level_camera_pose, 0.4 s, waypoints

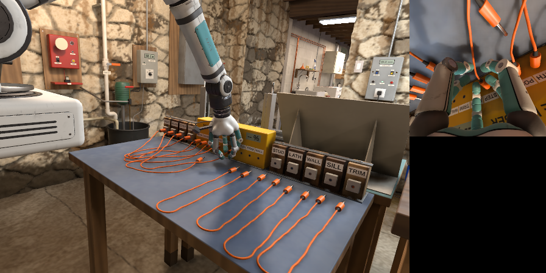R 95 272 859, 19 96 21, 61 -28 74, 33, tips 0 -26 146, 22 -9 146, 15 18 146, -16 17 145, -22 -9 146. Base. Camera 1074, 1 24 97, 100 -6 0
R524568465519596521561472574033t500500500i500500500m500500500r500500500l500500500 B500500500

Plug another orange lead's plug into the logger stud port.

R520560459517597519556474579044t500497500i506499501m503507501r498508502l494499501
